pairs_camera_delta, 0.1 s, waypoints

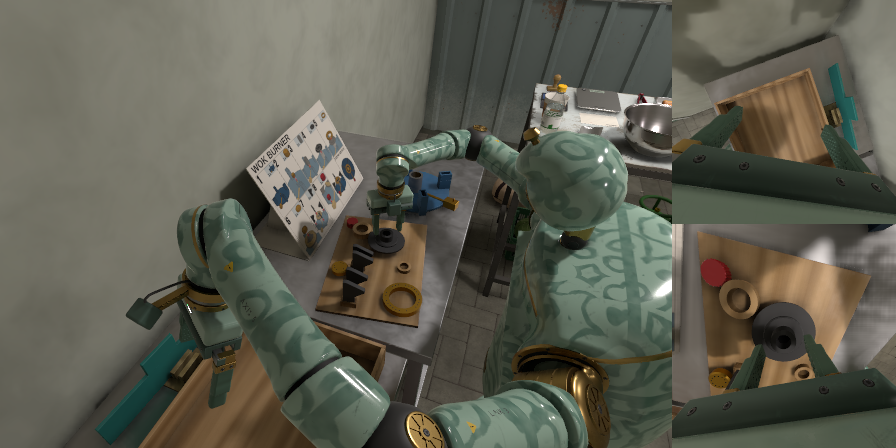R 141 11 1120, 2 76 65, 98 -16 15, 55. L -185 192 565, -24 85 46, -56 -51 65, 110. Base. Camera 815, -3 -76 -65

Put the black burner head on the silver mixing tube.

R: position x=+0 y=+8 z=+6 rotation rx=-0.3 ry=+0.5 rz=+0.3 | L: position x=+1 y=-1 z=+0 rotation rx=+0.0 ry=+0.3 rz=+0.1 | base forward=+0 left=+0 turn_left=+0.0
